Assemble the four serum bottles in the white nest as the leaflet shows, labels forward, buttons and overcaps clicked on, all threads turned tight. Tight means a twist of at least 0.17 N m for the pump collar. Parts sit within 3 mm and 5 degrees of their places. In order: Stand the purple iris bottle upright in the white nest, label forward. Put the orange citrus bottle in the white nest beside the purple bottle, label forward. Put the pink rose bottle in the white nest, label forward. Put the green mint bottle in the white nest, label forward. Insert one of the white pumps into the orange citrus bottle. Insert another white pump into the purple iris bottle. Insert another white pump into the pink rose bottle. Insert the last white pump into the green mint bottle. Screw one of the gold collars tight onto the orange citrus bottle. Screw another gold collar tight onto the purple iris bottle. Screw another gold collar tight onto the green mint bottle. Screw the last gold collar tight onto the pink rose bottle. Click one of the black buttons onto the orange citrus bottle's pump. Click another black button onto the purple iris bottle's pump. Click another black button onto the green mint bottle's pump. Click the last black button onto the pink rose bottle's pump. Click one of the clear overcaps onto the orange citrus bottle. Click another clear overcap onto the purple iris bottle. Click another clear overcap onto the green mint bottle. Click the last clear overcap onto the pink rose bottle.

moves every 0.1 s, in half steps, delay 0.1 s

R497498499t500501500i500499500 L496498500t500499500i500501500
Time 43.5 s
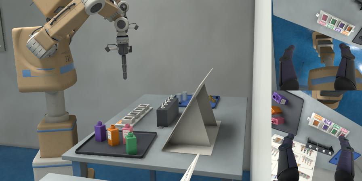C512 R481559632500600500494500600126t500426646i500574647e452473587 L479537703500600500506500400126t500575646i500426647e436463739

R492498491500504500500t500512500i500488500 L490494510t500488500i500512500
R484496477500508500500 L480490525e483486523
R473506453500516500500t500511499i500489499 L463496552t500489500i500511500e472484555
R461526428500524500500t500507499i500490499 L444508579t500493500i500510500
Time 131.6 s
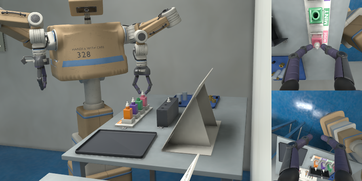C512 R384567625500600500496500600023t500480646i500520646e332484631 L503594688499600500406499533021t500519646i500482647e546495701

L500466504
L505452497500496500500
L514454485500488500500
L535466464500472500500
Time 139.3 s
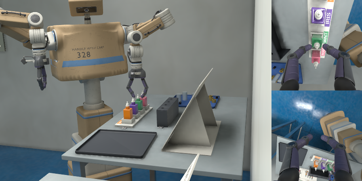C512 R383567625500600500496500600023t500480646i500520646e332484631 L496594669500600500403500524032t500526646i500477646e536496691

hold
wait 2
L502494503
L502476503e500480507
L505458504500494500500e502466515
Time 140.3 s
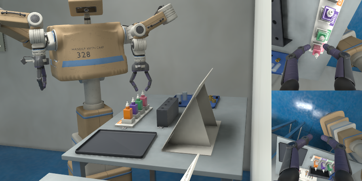C512 R383567625500600500496500600023t500480646i500520646e332484631 L503585672500600500400500497035t500526646i500474646e541490698

L585502548500406500500
L584508546500406500500e555514575
L584512546500406500500e550520578
L586516549500404500500e544524581
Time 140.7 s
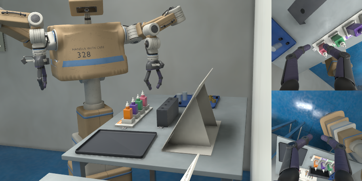C512 R384567625500600500496500600023t500480646i500520646e332484631 L523587683499600499432499427035t500526646i500474646e557494718

L583518547502406499500
L584520546502406499500
L585522548501404497500
L584522549499404498500
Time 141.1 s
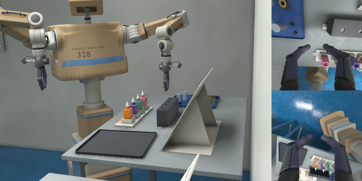C512 R384567626500600500496500600023t500480646i500520646e332484631 L541592692499600500493500400035t500526646i500474646e564501736

L584524546499404498500
L582524545502406499500
L582526545502406499500e503522554
L582528545501408497500
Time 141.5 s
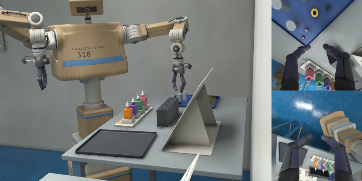C512 R384567626500600500496500600023t500480646i500520646e332484631 L557597701499600500552500415035t500526646i500474646e566507747

L578530543501410497500
L569528539499418498500
L551526528499436498500
L533520518501458497500
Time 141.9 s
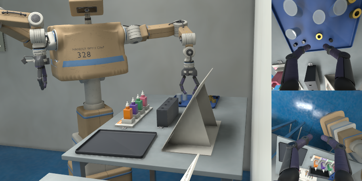C512 R384567626500600500496500600023t500480646i500520646e332484631 L574604710499600500594501467035t500526646i500474646e566513758

L515510510501480497500
hold
hold
hold
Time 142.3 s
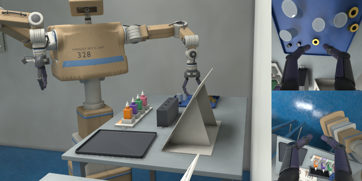C512 R384567626500600500496500600023t500480646i500520646e332484631 L576606711500600500597500475035t500526646i500474646e566513758

L498496501500500500500
hold
L496504500
L491516501
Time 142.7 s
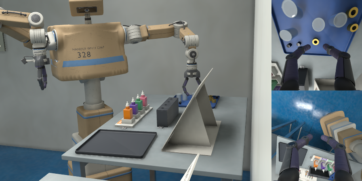C512 R384567626500600500496500600023t500480646i500520646e332484631 L576606711500600500597500475035t500526646i500474646e566513758

Re502498499 L491528501e502516492
L494536501e503522489
L498540504e502522487
L498536501e500518488
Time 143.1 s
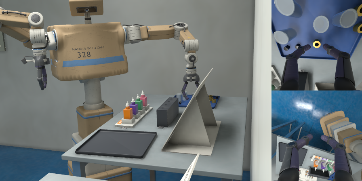C512 R384567626500600500496500600023t500480646i500520646e332484631 L575613711500600500597500475035t500526646i500474646e566516756

L497524502
L497510502
hold
hold
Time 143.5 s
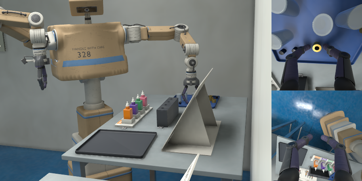C512 R384567626500600500496500600023t500480646i500520646e332483631 L575618711500600500597500475035t500526646i500474646e566519755

hold
Lt500496500i500504500
hold
Lt500496500
Lt500496500i500504500
Lt500496500i500504500
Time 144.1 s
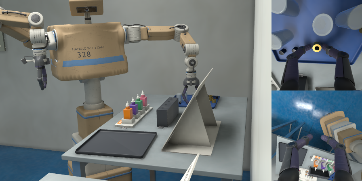C512 R384567626500600500496500600023t500480646i500520646e332483631 L575618711500600500597500475028t500522646i500477646e566519755

Lt500496500i500504500
Lt500496500i500505500
Lt500501500i500505500
Lt500496499i500508498
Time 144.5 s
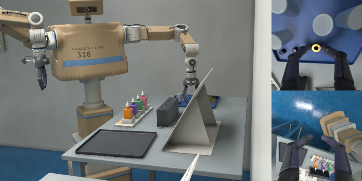C512 R384567626500600500496500600023t500480646i500520646e332483631 L575617711500600500597500475022t500518646i500480647e566519755

Lt500490496i500516494
Lt500484494i500521491
hold
Lt500485494i500521491
hold
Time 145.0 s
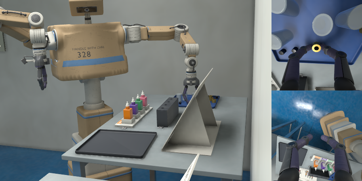C512 R384567626500600500496500600023t500480646i500520646e332483631 L575618711500600500597500475018t500517646i500482646e566519755

hold
hold
hold
L497496499
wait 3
L492476498500498500500
L482454489500494500500
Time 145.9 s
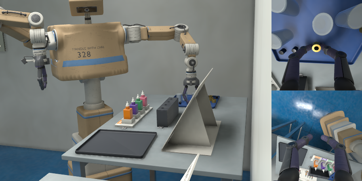C512 R384567626500600500496500600023t500480646i500520646e332483631 L575618710500600500597500475018t500517646i500482646e566519755

L460436467500490500500
L438430448500486500500
L420432433500484500500
L410440425500484500500e498458416
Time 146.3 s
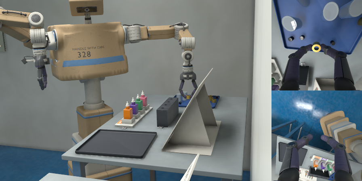C512 R384567626500600500496500600023t500480646i500520646e332483631 L567606704500600500598500482018t500517645i500482646e566515753

L406448421501482502500e490446399
L407454422501480502500e480446394
L402460418501480502500e470454388
L400464419500482500500e458454388
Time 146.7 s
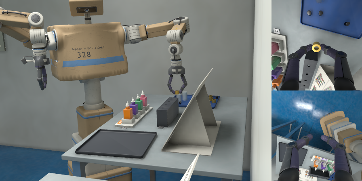C512 R384567625500600500496500600023t500480646i500520646e332484631 L549595688501600500600499495018t500517645i500482646e565506734

L402468418498482501500e450462393
L402470418498480501500e444472399
L402474418499480503500e434482402
L402478418499480503500e425488407
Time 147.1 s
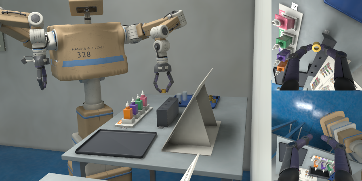C512 R384567625500600500496500600023t500480646i500520646e332484631 L525588668501600500599499510018t500517645i500482646e550497706

L403480420498482501500e418488414
L400482419498482501500e405482419
L403486420498482501500e397490426
L404490417498480501500
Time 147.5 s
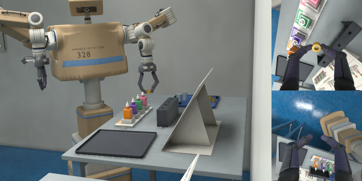C512 R384567625500600500496500600023t500480646i500520646e332483631 L507585652501600501598499522018t500517645i500482646e536494692

L406498421498482501500
L412506428498484501500
L436514449498488501500
L461518469497492499500
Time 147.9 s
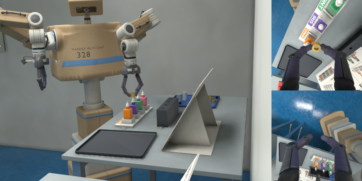C512 R383567625500600500496500600023t500480646i500520646e332483631 L485585634500600501593499536018t500517645i500482646e509498678

L487512489497496499500
hold
L502498503
L502498503498500501500
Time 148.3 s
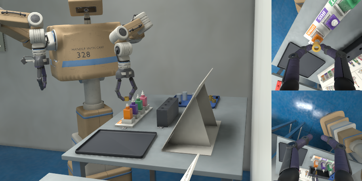C512 R384567625500600500496500600023t500480646i500520646e332483631 L482588631501600501592499539018t500517645i500482646e506500677

hold
hold
hold
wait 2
L504498507
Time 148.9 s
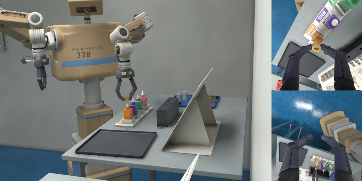C512 R383567625500600500496500600023t500480646i500520646e332483631 L482588631500600500592500539018t500517645i500482646e506500677

hold
hold
hold
L500508504
L503520505
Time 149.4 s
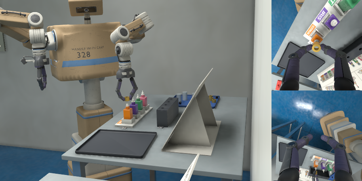C512 R384567625500600500496500600023t500480646i500520646e332483631 L483588631500600500592500539018t500517645i500482646e507500677

L503526505
L502522503500494500500
L500516504500462500500
L500508504500426500500
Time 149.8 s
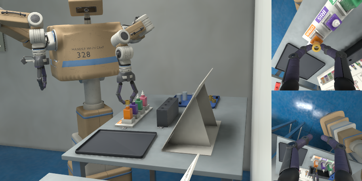C512 R384567625500600500496500600023t500480646i500520646e332483631 L483593631500600500592500540018t500517645i500482646e507504676

L500504504500404500500e496510498
L502502503500396500500
L500502504500394500500e492506498
L500504504500396500500e499506498
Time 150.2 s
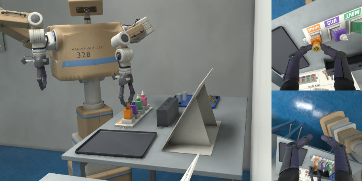C512 R383567625500600500496500600023t500480646i500520646e332483631 L483594631500600501551499586018t500517645i500482646e507507676

L500504504500408500500
L500504504498426501500e502510499
L502502503497456499500
hold
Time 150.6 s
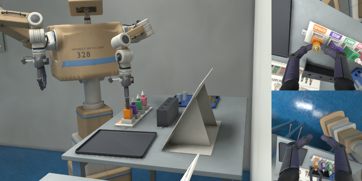C512 R384567625500600500496500600023t500480646i500520646e332483631 L483596631500600500483500598018t500517645i500482646e508508676

L500496504500498500500
hold
hold
L500504504
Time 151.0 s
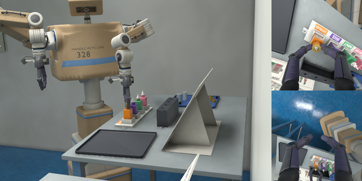C512 R383567625500600500496500600023t500480646i500520646e332483631 L483596631500600500480500598018t500517645i500482646e508508676

L500508504500506500500
L502506503500534500500
L502502503500566500500
L502500503500592500500
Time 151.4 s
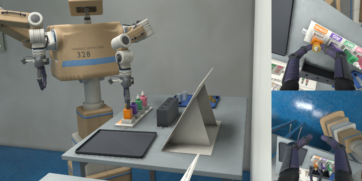C512 R383567625500600500496500600023t500480646i500520646e332483631 L483597631500600500495500600018t500517645i500482646e507508676

L502500503500608500500
L502502503500612500500e485476502
L502502503500616500500
L502500503500612500500e491490501
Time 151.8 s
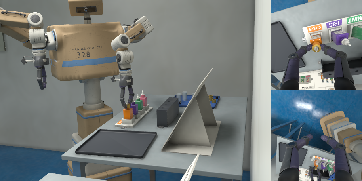C512 R384567625500600500496500600023t500480646i500520646e332483631 L483597631500600500558500582018t500517645i500482646e506504676

L501500502500614500500e497500499
L501502502500616500500e496506498
L501502502500616500500
L502500503500614500500e496508498
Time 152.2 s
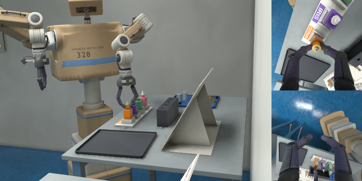C512 R384567625500600500496500600023t500480646i500520646e332483631 L483597631500600500600500504018t500517645i500482646e505502676

L502500503500614500500
L501502502500614500500e496510498
L499502503500614500500
L500502504500614500500e495504499
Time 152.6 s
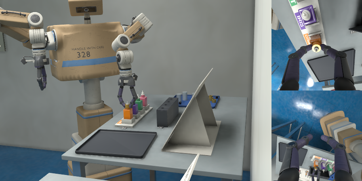C512 R383567625500600500496500600023t500480646i500520646e332483631 L483597631500600500571500430018t500517645i500482646e505502676

L499500503500612500500e499508498
L499500503500614500500
L499502503500612500500e496508498
L500502504500614500500
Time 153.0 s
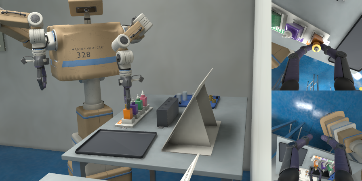C512 R384567625500600500496500600023t500480646i500520646e332483631 L483597631500600500498500400018t500517645i500482646e505502676

L500502504500614500500e499508498
L500500504500612500500e499508498
L502500503500614500500e499506498
L502502503500616500500e495502499
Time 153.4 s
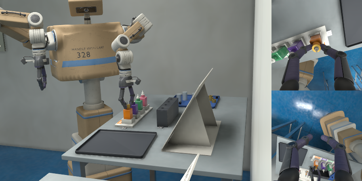C512 R383567625500600500496500600023t500480646i500520646e332483631 L483597631500600500426500432018t500517645i500482646e505502676

L500502504500616500500e496508498
L500500504500612500500e499508498
L502500503501612502500
L501500502500602500500
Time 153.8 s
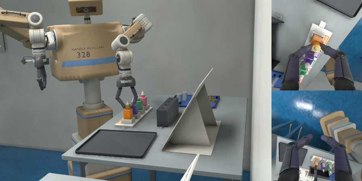C512 R383567625500600500496500600023t500480646i500520646e332483631 L483597631500600500400500507018t500517645i500482646e505502676

L499500503500590500500
L500500504500552500500
L502502503
hold
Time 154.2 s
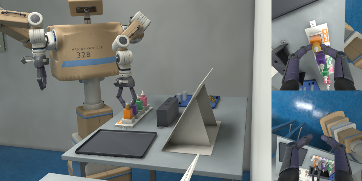C512 R383567625500600500496500600023t500480646i500520646e332483631 L483598631500600500416500554018t500517645i500482646e503500676

hold
Lt500489496i500516495
Lt500496499i500506499
Lt500501500i500499500
Lt500503500i500497500
Lt500505500i500495500
Lt500507500i500494500
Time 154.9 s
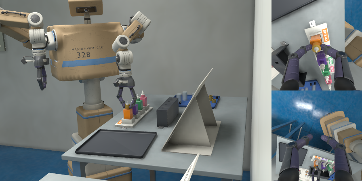C512 R384567625500600500496500600023t500480646i500520646e332483631 L483598631500600501417500555023t500519646i500480646e503500676

Lt500506500
hold
Li500499500
hold
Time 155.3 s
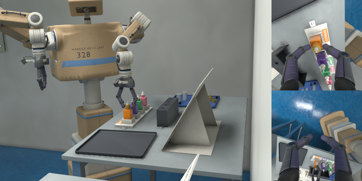C512 R383567625500600500496500600023t500480646i500520646e332483631 L483598631500600500417500555035t500526646i500474646e503500676

L502496503500496500500
L502496503500468500500
L499496503498436501500
L499498503498410501500
L502498503500396500500
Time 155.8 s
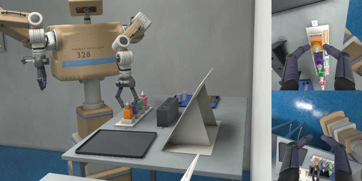C512 R383567625500600500496500600023t500480646i500520646e332483631 L483598631500600500406500535035t500526646i500474646e504501676

L502498503500392500500
L502496503500390500500
L500498504500390500500
L500498504500394500500
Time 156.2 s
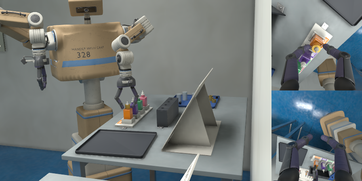C512 R383567625500600500496500600023t500480646i500520646e332483631 L483598631500600500413500451035t500526646i500474646e507507676

L502498503500392500500
L502496503500392500500e495506499
L500496504500392500500
L500496504500394500500e495500499
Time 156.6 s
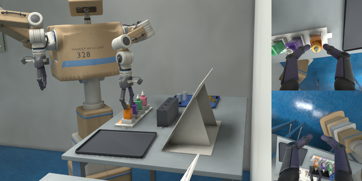C512 R384567625500600500496500600023t500480646i500520646e332483631 L483598631500600500465500406035t500526646i500474646e508509676

L501498506500392500500e493496500
L502498503500392500500e493496500
L500498504500390500500
L502496503500392500500e495504499
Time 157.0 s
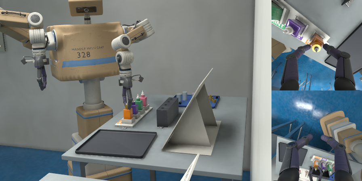C512 R383567625500600500496500600023t500480646i500520646e332484632 L483598631500600500550500414035t500526646i500474646e508509676

L500496504500390500500e495498499
L500496504500390500500e495498499
L500498504500392500500e495500499
L500498504500390500500e495500499
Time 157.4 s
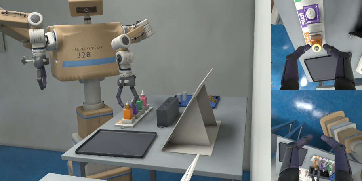C512 R383567625500600500496500600023t500480646i500520646e332483632 L483597631500600500597500475035t500526646i500474646e507509675

L500496504500390500500e495502499
L502496503500392500500e495502499
L502498503500392500500e495502499
L500498504500392500500e495502499
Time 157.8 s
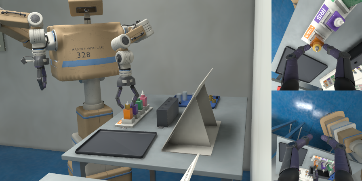C512 R383567625500600500496500600023t500480646i500520646e332483631 L483597631500600501585499552035t500526646i500474646e507509675

L500496504498404501500
L502496503498416501500e500500500
L502498503500448500500
hold
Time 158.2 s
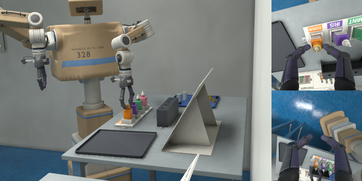C512 R383567625500600500496500600023t500480646i500520646e332483631 L483597631500600500541500591035t500526646i500474646e508509676

hold
hold
Lt500496500i500505500
hold
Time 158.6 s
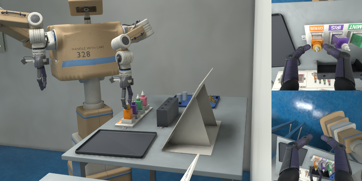C512 R383567625500600500496500600023t500480646i500520646e332483631 L483597631500600500533500594035t500526646i500474646e507509675

hold
Lt500496500i500505500
Lt500496500i500504500
Li500504500
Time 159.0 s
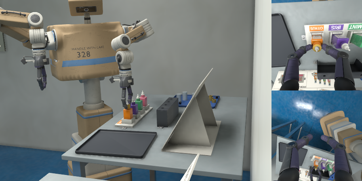C512 R383567625500600500496500600023t500480646i500520646e332483631 L483597631500600500533500594023t500521646i500481646e507509675

Lt500501500i500501500
Lt500496499i500507498
Lt500491497i500514495
Lt500486495i500519492
